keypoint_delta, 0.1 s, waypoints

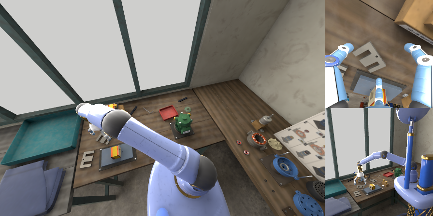R -404 707 338, -1 100 -1, 98 1 21, 127, tips 0 -72 146, 62 36 147, -62 36 146. Base. Camera 755, 0 79 61, 100 0 0

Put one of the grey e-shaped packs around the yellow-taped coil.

R501517500504499500495499500t500500500i500500500m500500500 B500500500
